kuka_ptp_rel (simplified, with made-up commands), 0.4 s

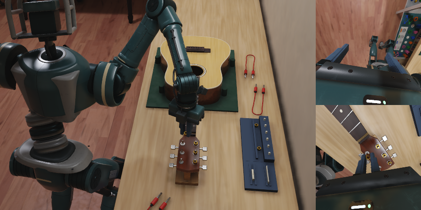R joints 149 23 59 124 -136 -62 -136, -46 -513 149, 0 0 -100, -25 -97 0, 13. L joints -3 133 40 103 -38 106 -142, 307 281 344, 0 0 -100, 0 -100 0, 110. Torso joints 262. Base. Camera -1027 -720 1119, 73 23 -65, 28 -96 -2

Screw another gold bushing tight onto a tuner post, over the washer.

R: PTP_REL {A1 1.34, A2 0.38, A3 -0.60, A4 1.66, A5 0.17, A6 2.06, A7 -4.97}
R: GRIP(0.1)
L: PTP_REL {A1 0.05, A2 -0.09, A3 -0.03, A4 0.13, A5 -0.03, A6 -0.05, A7 0.04}
